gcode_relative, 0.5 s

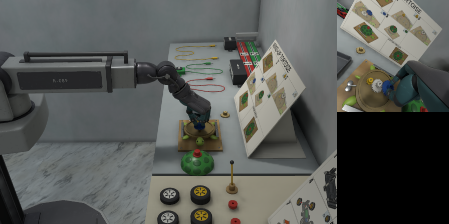R 688 -64 68, -2 5 -100, 94 -34 -3, 0, tips 15 36 121, 16 61 122, 7 34 78, -9 29 70, -18 31 62. Base. Camera 442 -1079 744, 11 85 -51, 99 -16 -5

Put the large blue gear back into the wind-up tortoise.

G91 G1 X-0.7 Y-0.1 Z-11.8 A0.3 B0.5 C-0.2 S0.0
M100 (thumb) -0.5 -2.7 1.1
M100 (index) -0.3 1.8 0.1
